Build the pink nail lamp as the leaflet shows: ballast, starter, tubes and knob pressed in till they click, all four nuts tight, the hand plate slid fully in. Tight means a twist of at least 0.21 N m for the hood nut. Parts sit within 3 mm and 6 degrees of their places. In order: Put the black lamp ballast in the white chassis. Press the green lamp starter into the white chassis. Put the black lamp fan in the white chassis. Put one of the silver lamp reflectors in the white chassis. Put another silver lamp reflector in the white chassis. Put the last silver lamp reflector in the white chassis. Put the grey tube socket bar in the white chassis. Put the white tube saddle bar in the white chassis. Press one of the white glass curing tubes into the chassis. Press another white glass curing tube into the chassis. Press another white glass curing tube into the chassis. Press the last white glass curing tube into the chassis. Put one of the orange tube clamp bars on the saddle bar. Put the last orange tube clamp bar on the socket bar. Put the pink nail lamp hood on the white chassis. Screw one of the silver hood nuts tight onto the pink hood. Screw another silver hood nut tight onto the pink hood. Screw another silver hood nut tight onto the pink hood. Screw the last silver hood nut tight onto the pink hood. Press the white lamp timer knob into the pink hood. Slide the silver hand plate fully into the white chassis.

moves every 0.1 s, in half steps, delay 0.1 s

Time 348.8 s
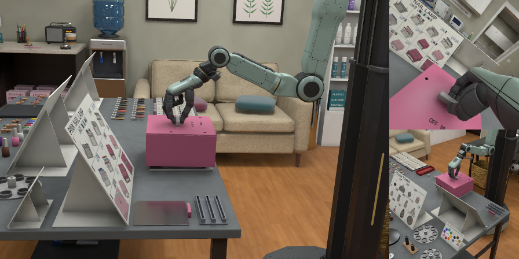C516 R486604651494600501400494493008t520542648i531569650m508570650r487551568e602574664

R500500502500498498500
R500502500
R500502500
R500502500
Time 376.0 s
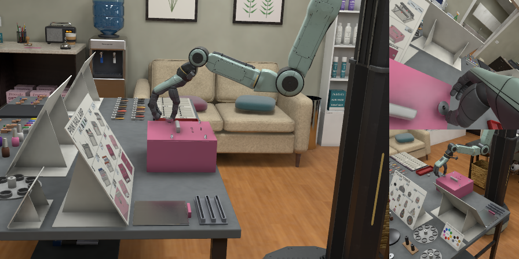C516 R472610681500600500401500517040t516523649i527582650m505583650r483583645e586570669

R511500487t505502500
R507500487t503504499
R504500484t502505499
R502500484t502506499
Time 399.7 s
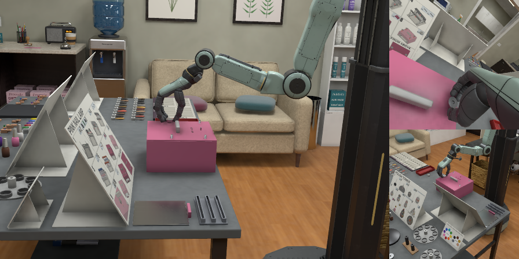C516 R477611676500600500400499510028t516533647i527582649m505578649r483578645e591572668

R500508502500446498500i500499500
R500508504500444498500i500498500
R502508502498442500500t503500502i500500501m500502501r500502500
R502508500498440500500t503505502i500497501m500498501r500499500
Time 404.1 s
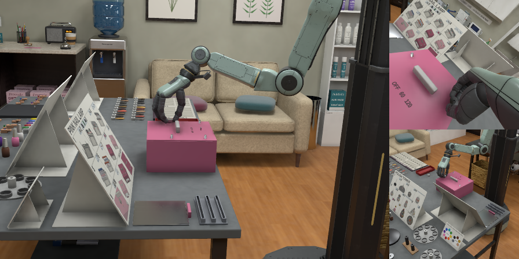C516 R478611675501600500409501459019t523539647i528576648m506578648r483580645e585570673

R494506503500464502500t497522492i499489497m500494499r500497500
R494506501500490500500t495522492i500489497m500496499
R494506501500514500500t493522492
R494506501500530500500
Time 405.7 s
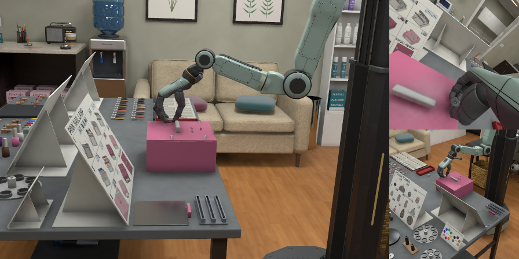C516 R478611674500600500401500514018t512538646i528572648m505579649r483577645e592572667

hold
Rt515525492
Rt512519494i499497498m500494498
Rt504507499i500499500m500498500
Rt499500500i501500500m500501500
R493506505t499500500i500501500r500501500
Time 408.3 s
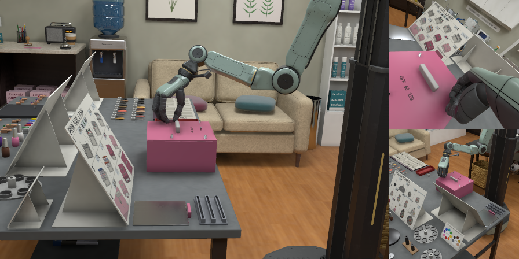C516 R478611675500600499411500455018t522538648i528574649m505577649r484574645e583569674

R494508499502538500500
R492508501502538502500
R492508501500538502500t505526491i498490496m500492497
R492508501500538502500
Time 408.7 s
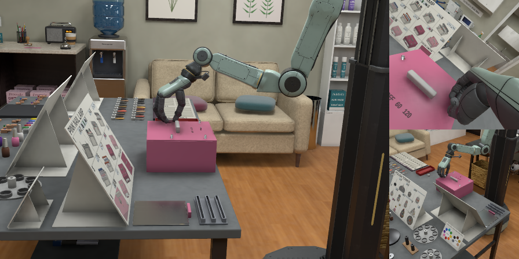C516 R478611674500600500402500482018t516538647i528572649m506579649r484574645e589571670

R492508503502538502500t510526491
R492508503502540500500
R492508503500538500500t514527491
R491506505500524502500t516527490i499492497
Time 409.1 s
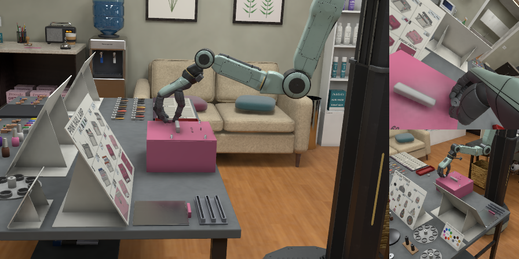C516 R478611674501600500401501510018t512538647i528571648m505579649r484574645e591572668

R493506505
Rt519528490
hold
Rt514521494i499494499m500494498
R493506507t505507498i499498499m500498499
Rt499500500i500500499m500501500
R495508510t500499500i500501500r500501500
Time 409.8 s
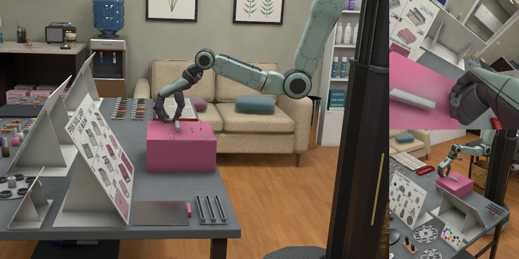C516 R478611674500600500401500516019t512537647i528571648m505579649r484574645e591572667

Ri500501500m500501500r500502500
Rt500501500i500501500m500502500
Rt500501500i500501500r500502500
Rt499500499i499502500m500502500r500503500
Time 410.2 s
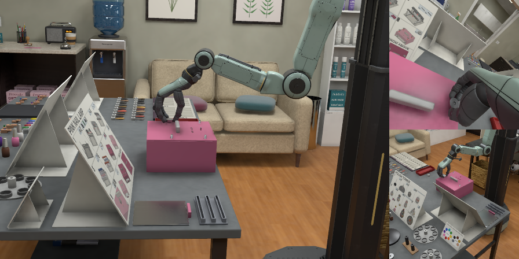C516 R477611675500600500401500517024t512534647i529574648m505580649r484576645e591572667

Rt499499499i499502500r500503500
R498506502m501500500
R500492502t498499500m500499500
R502476504
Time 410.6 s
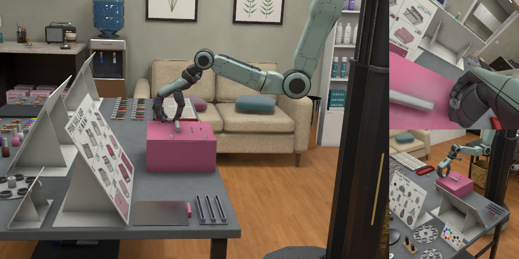C516 R477611675500600500401500517027t512532647i528576648m505581649r484579645e591572667

R505462513500496500500i500499500
R512464525500492500500t504496501i500504501m500503501r500506500
R523486548500484500500t506495502i500508502m500505501r500507500
R537514570500476500500t506495501i500508501
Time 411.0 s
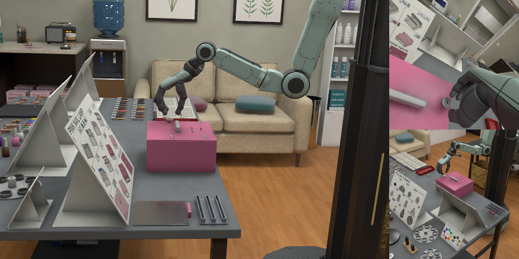C516 R479604679500600500401500512031t513530647i528578649m505582649r484582645e591572668

R543534578500474500500t504497501
R544546583500472500500t503499500i500502500
R544548583500472500500
R544548583500472498500t501500500i500501500
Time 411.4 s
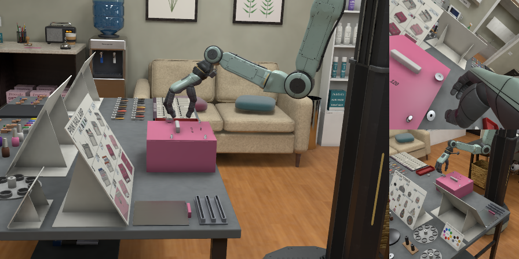C516 R489612697499600500400499491039t519527648i528585650m505585650r484586645e596572672

R544548583500472498500
R544548583500474500500
R543546578502474500500
R537544572502476498500
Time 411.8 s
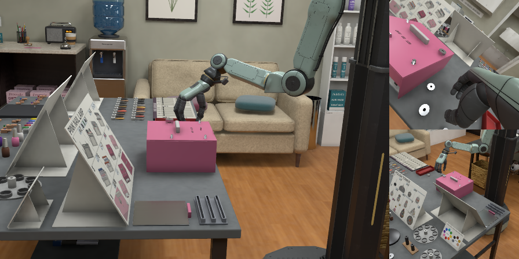C516 R499623715499600499405499470040t519526648i528585650m505585650r484586645e596572678

R531540557502482498500
R522536542500486500500
R514528523500492500500
R507518511502496498500
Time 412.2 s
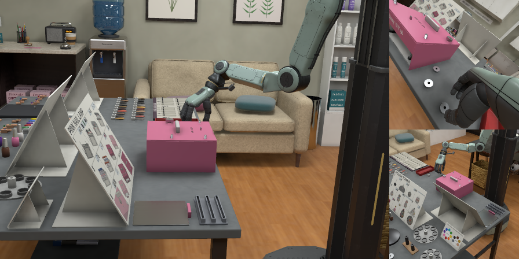C516 R505631727499600499410499457040t519526648i528585650m505585650r484586645e593570686

R502508502
R500502500
hold
hold
hold
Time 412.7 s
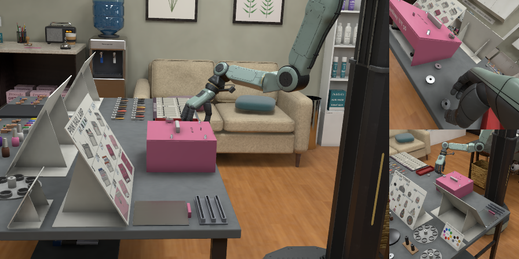C516 R505633728500600500410500456040t519526648i528585650m505585650r484586645e593570687

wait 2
R503508494
R505516490
R505524490
R505526494500502500500
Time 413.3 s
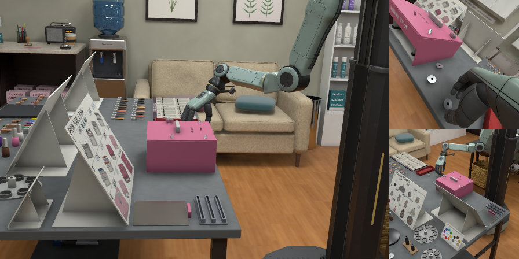C516 R506635727500600500410500456040t519526648i528585650m505585650r484586645e593570686

R502522496
R500514498
R500506500
hold
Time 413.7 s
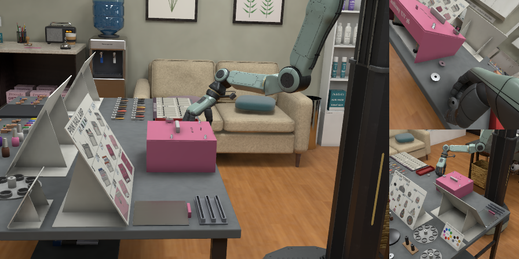C516 R506640726500600500410500457040t519526648i528585650m505585650r484586645e594570685

hold
Rt500501500m500498500r500499500
Rt500505500i500496500m500495500r500495500
Rm500495500
Rt500504500m500495500r500495500
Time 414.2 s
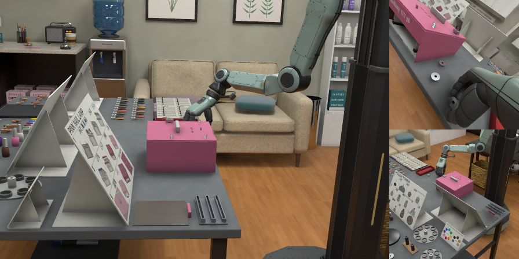C516 R506640726500600500410500457034t519529648i528583650m505582650r484583645e594570685

Rt500504500i500496500m500495500r500495500
Rm500495500r500495500
Rt500504500i500496500m500495500r500495500
Rt500504500i500496500m500495500r500495500
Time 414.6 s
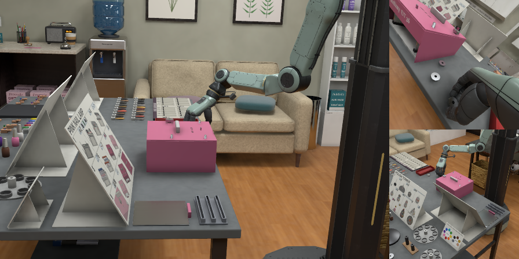C516 R506640726500600500410500457025t519533649i528579650m505576650r484577645e594570685

Rt500499500m500500499r500495500
Ri500496500m500501499r500495500
Rt500504499i499500500m500497499r500497500
Rt501511498i499498499m500495499
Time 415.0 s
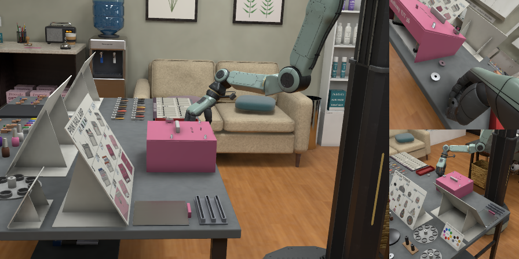C516 R506640726500600500410500457024t519532649i528575650m505576650r484570645e594570685

hold
R500498500t501512498i500495499
R500486500m501495499
R500468500t500510497
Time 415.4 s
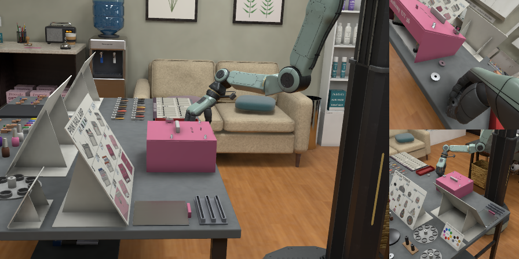C516 R506639726500600500410500457021t520536649i527576650m505575650r484570645e594570685

R500440498m501494498
R499414492
R494406475500496500500i500494498
R488412455498494500500t500512497i500493498m500493497
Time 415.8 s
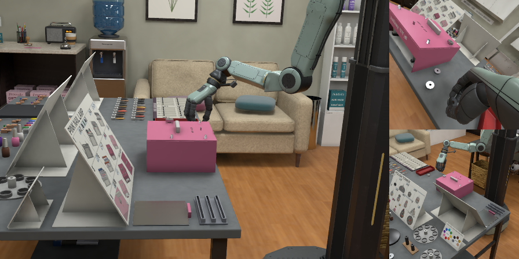C516 R506624725500600501410500457020t520536648i527576650m505575651r484570645e595571684

R482430432498492500500t500514496
R478450413498488500500
R477464401498486500500
R476470399498486500500i499493498
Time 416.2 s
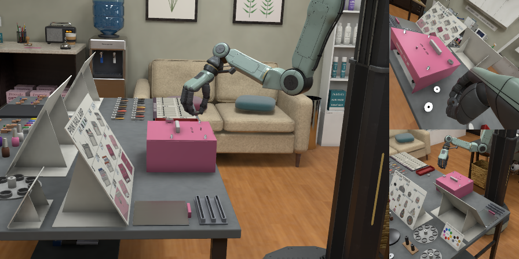C516 R502610708499600500413500450020t520536648i528575650m505575650r484570645e595571680

R476472399498488500500
R476472399498488500500
R476476399498486500500
R474478399498486500500
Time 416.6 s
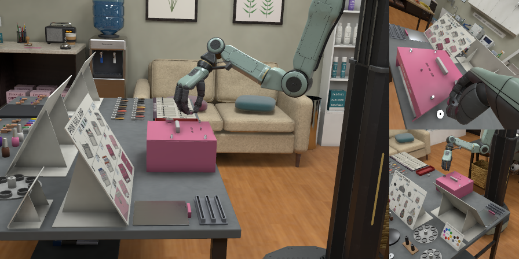C516 R497604685500600501419500442020t520536648i527576650m505575650r484570645e594572675

R474480397498488500500
R476482397498488502500
R476484397498488502500
R474488397498488502500
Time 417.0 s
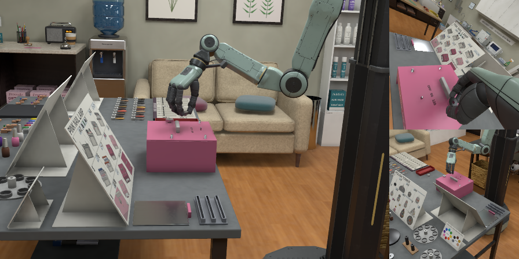C516 R491600662500600501425500434020t520536648i527576650m505575650r484570645e591571671

R474490397498486500500
R474492399498486500500
R475498403498488502500
R478506412498490502500
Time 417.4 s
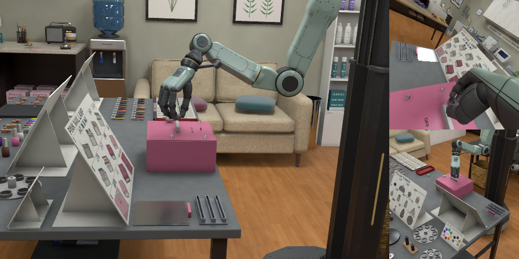C516 R485598639500600500432501427020t520536648i527576650m505575650r484570645e584570666

R484522432498492502500
R490532457
R496532482500498500500
R498524496t499513497m501492497
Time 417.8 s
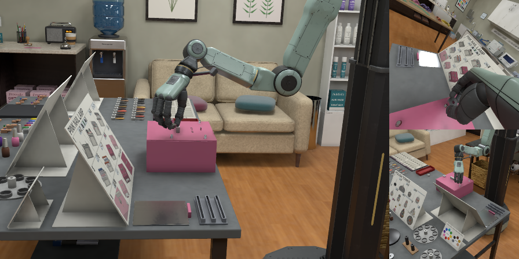C516 R483603626500600500436500424020t520536648i527576650m505575650r484570645e580568662

R498510500498500502500
Rt499509498i500495498m501494497
Ri500496499
hold
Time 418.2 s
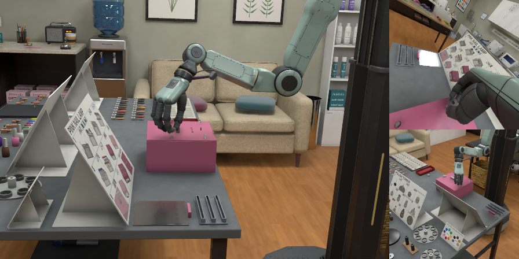C516 R482605626500600500436500423020t519535649i527575649m505574650r484570645e581568662

hold
hold
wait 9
R502504500
R502508500500500502500
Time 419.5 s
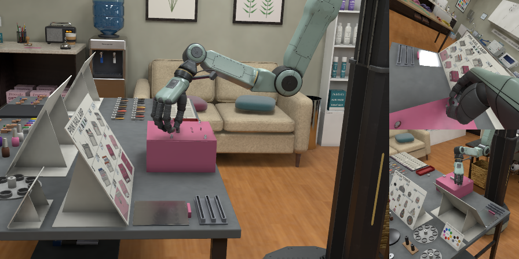C516 R482605626500600500436500423020t519535649i527575650m505575650r484570645e581569662

R502508498500500504500
R502504498
R500504500
R498504500t501510498
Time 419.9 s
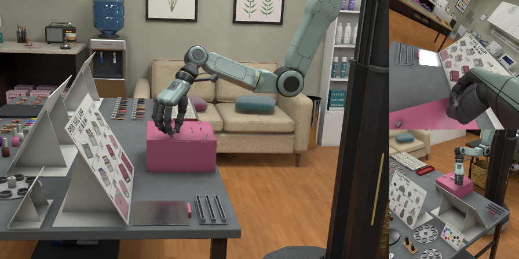C516 R483607626498600500436498423020t519535649i527575650m505575650r484570645e583569662

R498502498
R502500498
hold
R504502502
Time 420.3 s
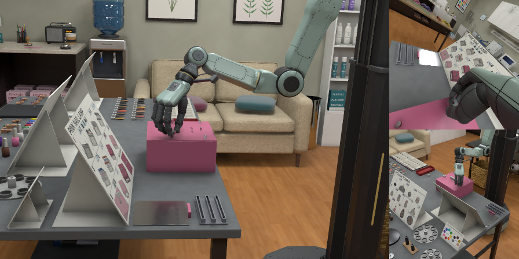C516 R483607626498600500436498423020t519535649i527575650m505574650r484570645e583569662

hold
R498502502
hold
R498502500
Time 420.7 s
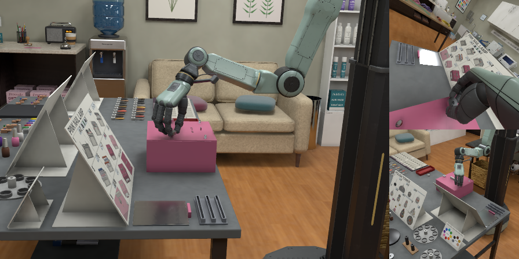C516 R483608626498600500436498423020t520535649i527575650m505574650r484570645e583569662

hold
R500502498
R500506500
R502508500
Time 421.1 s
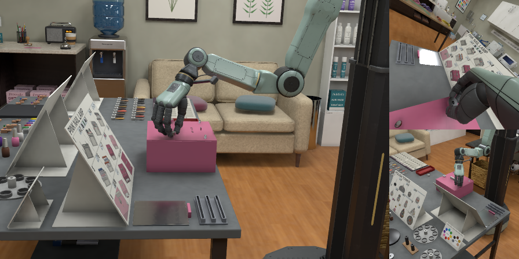C516 R483608626498600500436498423020t520535649i527575650m505574650r484570645e583569662

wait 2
R500502500t501511497i500495498m500493498
Rt500508498i500496499m500495498
R498502500500500498500t500502500i500499500m500499500
R496502500500504496500t500500501i500500501m501500500
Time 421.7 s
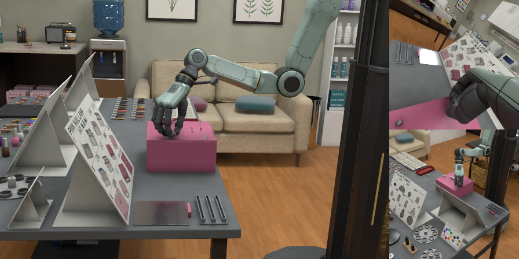C516 R483609626498600500436499423020t520535649i528575650m505574650r484570645e583569662

R498502500500520498500t500501500
R498502500500536500500
R500500500500540500500t500502499i500499499
R500500500500540500500
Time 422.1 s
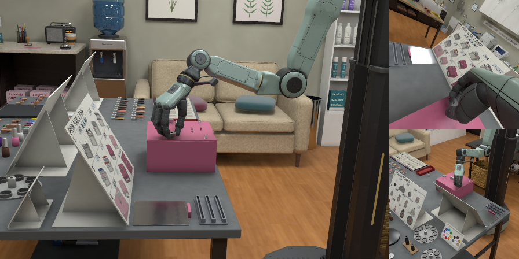C516 R482609626500600500422500437023t519533649i528576651m506575650r484570645e585570661

R500500500500538500500i499498499m499500500
R500500500502538500500t501503499
R500498500502536502500
R500498500500536502500t502504499i500498499
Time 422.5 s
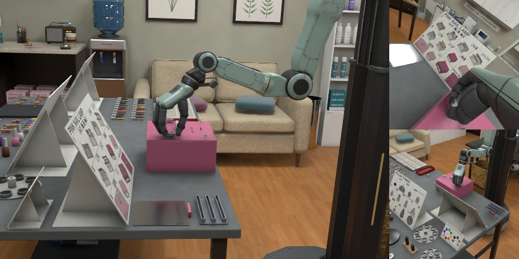C516 R482609626500600500407500463023t519533649i527576650m505575650r484570645e590571660

R500500498500536500500
R500500498500536500500i500497499
R500500500500536500500i500499500m501499500r500505500
R500500500502536500500t500503500r500503500
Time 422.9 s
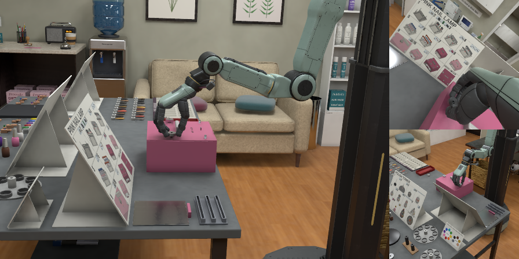C516 R482609626500600499400500490022t520534649i527576649m505576650r484570645e592572659

R500500500502538500500t500501500m500499500r500499500
R500500500500534500500t500499500i500500499m499500500r500497500
R500500500500520500500t500498500i500501500m499501500r500499500
hold
